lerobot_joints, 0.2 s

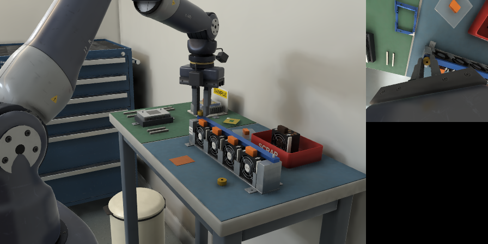R joints -12 50 58 0 72 -5, 620 115 88, 0 -1 -100, 29 -96 0, 18. Torso joints 478. Base. Camera -90 -528 382, 67 67 -32, 71 -71 0
{"j1.pos": -11.6, "j2.pos": 50.5, "j3.pos": 57.9, "j4.pos": -0.3, "j5.pos": 71.8, "j6.pos": -4.9, "grip.pos": 17, "t1.pos": 478.3, "forward.pos": 0.0, "left.pos": 0.0, "turn_left.pos": 0.0}

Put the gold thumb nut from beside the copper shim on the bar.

{"j1.pos": -11.7, "j2.pos": 50.3, "j3.pos": 58.3, "j4.pos": -0.6, "j5.pos": 71.3, "j6.pos": 22.8, "grip.pos": 10, "t1.pos": 478.2, "forward.pos": 0.0, "left.pos": 0.0, "turn_left.pos": 0.0}
